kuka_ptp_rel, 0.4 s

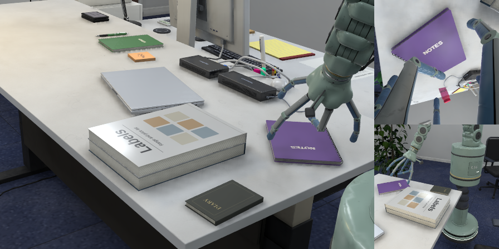R joints 80 16 7 27 15 -3 -27, 100 -616 74, 9 -55 -83, 13 -82 56, 134, tips 0 20 176, 93 -30 192, 59 81 192, -59 81 192, -93 -30 192. Torso joints 246. Camera 262 475 547, 10 -90 -41, -99 -13 4

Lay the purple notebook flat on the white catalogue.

PTP_REL {A1 -0.09, A2 1.85, A3 -1.34, A4 -2.68, A5 1.44, A6 1.82, A7 1.08}
